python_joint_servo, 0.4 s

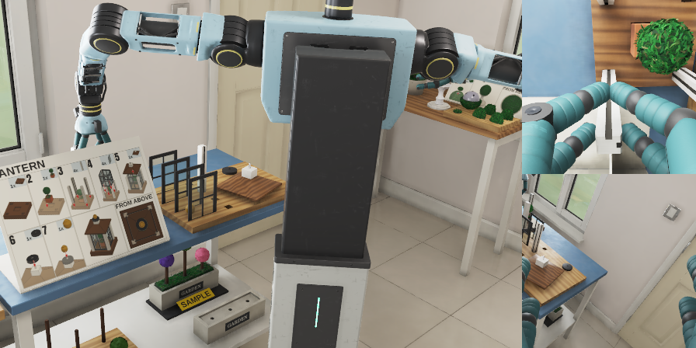R joints 27 79 -36 85 -14 70 147, 490 -313 447, 30 95 -12, 88 -22 43, 112, tips 19 -66 131, 19 66 131, -19 66 131, -19 -66 131. L joints 37 99 -80 81 -73 49 -71, 277 635 182, 2 2 -100, 68 -73 0, 0, tips 19 7 130, 19 -6 130, -19 -16 131, -19 16 131. Torso joints 840. Base. Camera -1341 139 879, 91 1 -41, 3 -100 5
right.servo_j([0.476, 1.374, -0.629, 1.480, -0.239, 1.224, 2.569])
right.gripper.move(0.112)
right.move_thumb(0.019, -0.066, 0.131)
right.move_index(0.019, 0.066, 0.131)
right.move_middle(-0.019, 0.066, 0.131)
right.move_ring(-0.019, -0.066, 0.131)
left.servo_j([0.652, 1.723, -1.403, 1.409, -1.280, 0.847, -1.231])
left.gripper.move(0.000)
left.move_thumb(0.019, 0.007, 0.130)
left.move_index(0.019, -0.006, 0.130)
left.move_middle(-0.019, -0.016, 0.131)
left.move_ring(-0.019, 0.016, 0.131)
torso.move(0.840)
base.move(0.000, 0.000, 0.000)

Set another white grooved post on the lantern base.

left.servo_j([0.646, 1.684, -1.406, 1.361, -1.275, 0.850, -1.246])
left.move_thumb(0.019, 0.005, 0.130)
left.move_index(0.019, -0.003, 0.129)
left.move_middle(-0.019, -0.012, 0.129)
left.move_ring(-0.019, 0.011, 0.129)
